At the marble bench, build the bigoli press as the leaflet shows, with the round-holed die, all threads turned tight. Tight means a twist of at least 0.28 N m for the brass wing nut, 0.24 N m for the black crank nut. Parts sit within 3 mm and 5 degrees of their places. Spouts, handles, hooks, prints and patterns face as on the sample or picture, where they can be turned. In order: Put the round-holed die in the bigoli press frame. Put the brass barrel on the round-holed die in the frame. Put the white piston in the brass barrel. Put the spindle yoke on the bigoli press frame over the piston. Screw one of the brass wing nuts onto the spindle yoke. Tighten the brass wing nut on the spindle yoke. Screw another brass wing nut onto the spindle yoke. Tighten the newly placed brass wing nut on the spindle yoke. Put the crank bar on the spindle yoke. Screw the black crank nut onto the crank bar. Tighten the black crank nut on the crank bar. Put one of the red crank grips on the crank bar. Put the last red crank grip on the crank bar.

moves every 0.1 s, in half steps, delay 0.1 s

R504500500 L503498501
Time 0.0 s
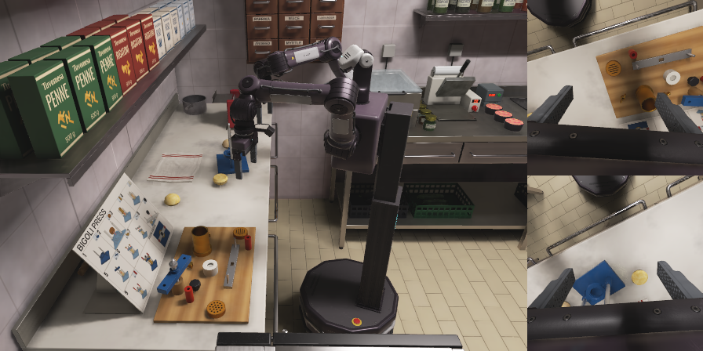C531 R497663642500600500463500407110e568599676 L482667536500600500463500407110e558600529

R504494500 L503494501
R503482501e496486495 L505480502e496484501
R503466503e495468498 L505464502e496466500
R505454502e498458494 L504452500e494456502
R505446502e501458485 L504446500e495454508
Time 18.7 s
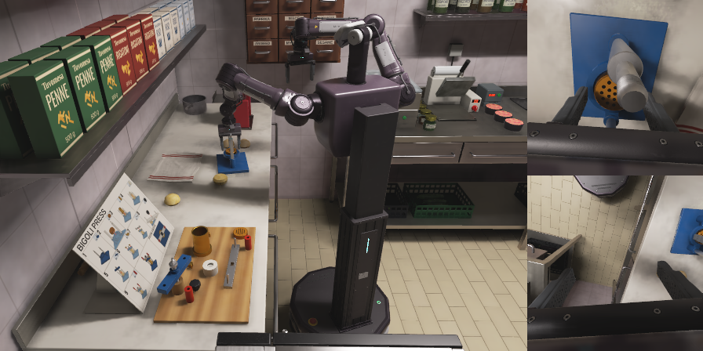C531 R539641700500600500405500469110e611576667 L453721686499600500401499484072e465611622

L509430456
L507442438
L501456416e492494415
L496468401e492508403
L492480403e493524405
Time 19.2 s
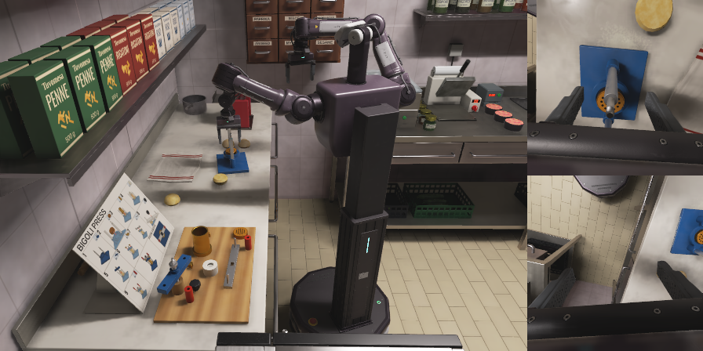C531 R539641699500600500405500469110e611576667 L454705670500600501401500484082e464606603

L491488412e503516420
L488494415e519484436
L484496410e531466440
L479498401e537464439
L473504397
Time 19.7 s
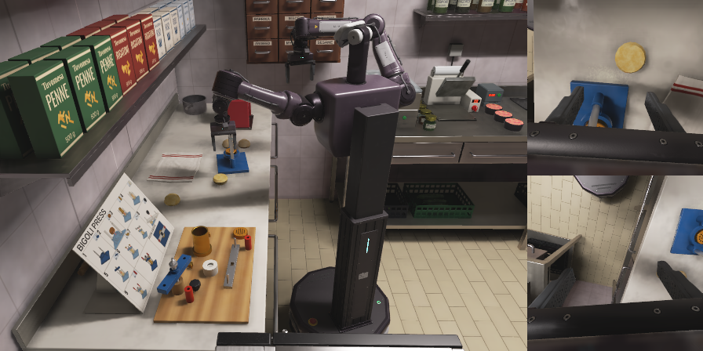C531 R539641700500600500405500469110e611576667 L449704645500600501401500484082e467606580

L468510395
L468514395
L466516395
L467518399
L469518398
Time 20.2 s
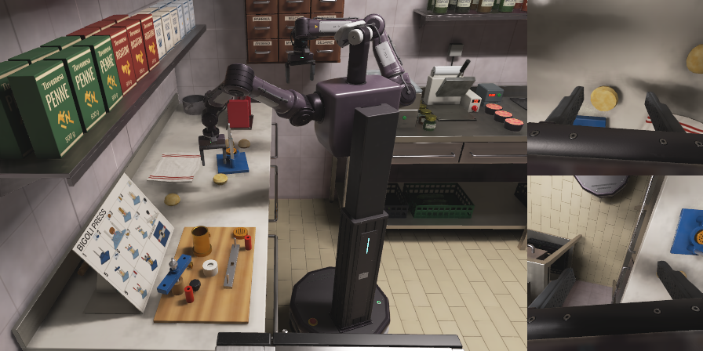C531 R539641699500600500405500469110e611576667 L440707617500600501401500484082e479597566

L471518398
L470516396
L470512396
L472506395
L474498395
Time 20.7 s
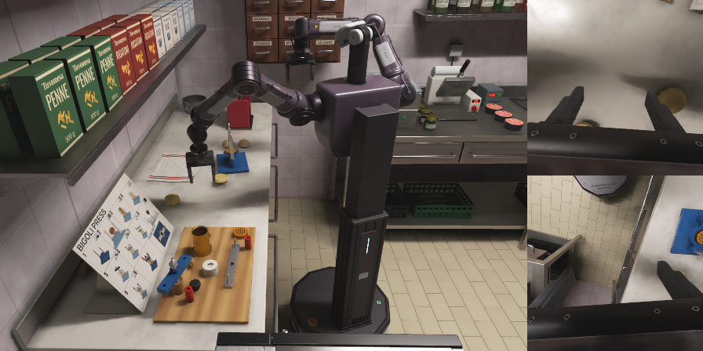C531 R539641699500600500405500469110e611576667 L431712589500600501401500484082e485595561

L480488394
L491478395
L502472395
L511470396e522482501
L520472397e520482503
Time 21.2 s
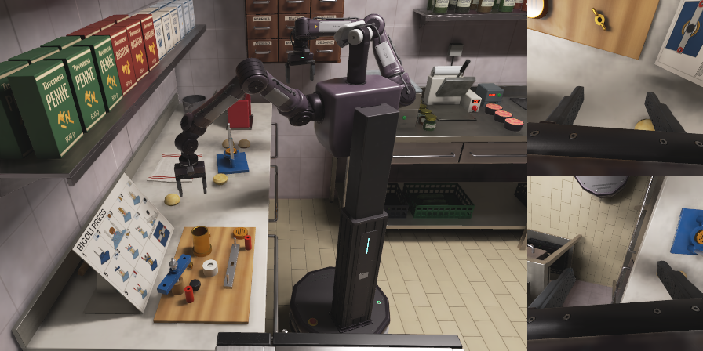C531 R539641699500600500405500469110e611576667 L427708560500600501401500484082e490592558

L526474397e519488495
L528480398
L528490398
L531498404
L528510419
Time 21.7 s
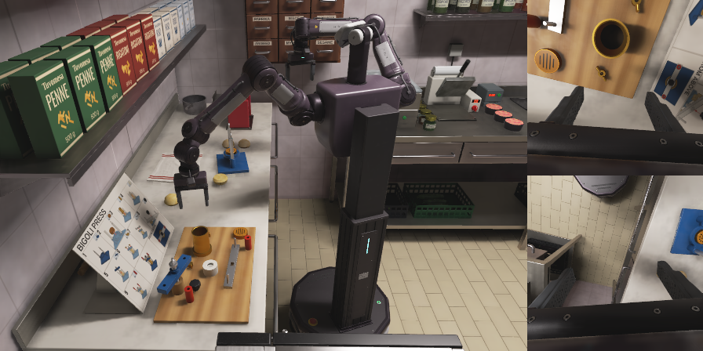C531 R539641699500600500405500469110e611576667 L434703532500600501401500484082e496589556

L523520436
L517534453
L510542469
L505540485
L504532494
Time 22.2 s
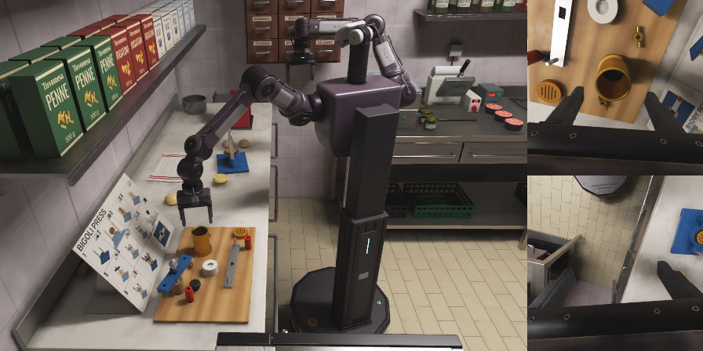C531 R539641699500600500405500469110e611576667 L438711518500600501401500484082e496595551

L504516499
hold
hold
hold
L504512500
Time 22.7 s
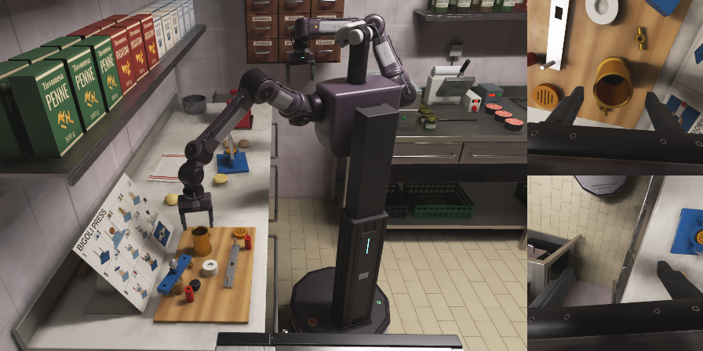C531 R539641699500600500405500469110e611576667 L438715518500600500401500484082e494597549

L505528502
L503540503
L503544501
L504538500
L502526499
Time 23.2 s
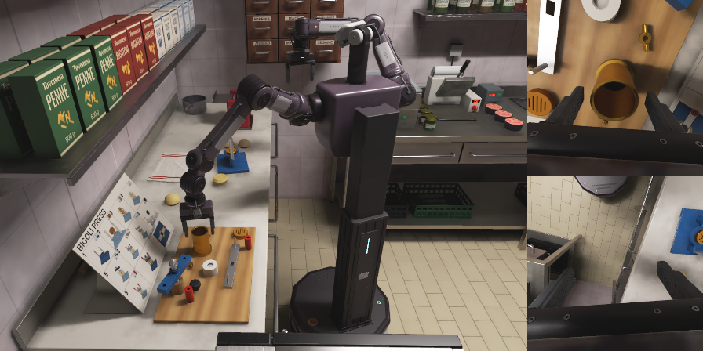C531 R539641699500600500405500469110e611576667 L438724519500600501401500484082e492602548

L504512499498500501500
L504502499
hold
L502498499500500500460
L502498499500500500460
L502498499500500500460
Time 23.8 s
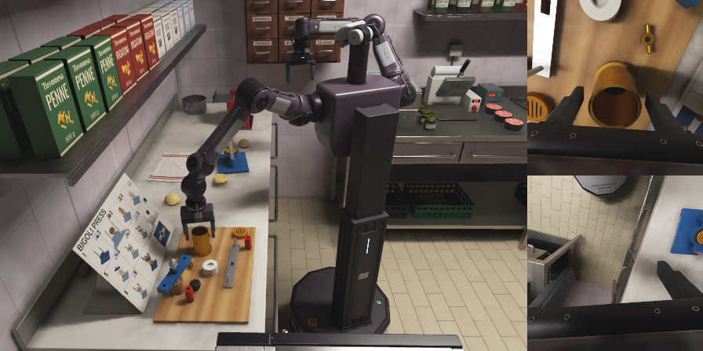C531 R539641699500600500405500469110e611576667 L438727519500600500401500484082e491604547

hold
hold
L504500499500500500460
L502500499500500500490
L504500499500500500490
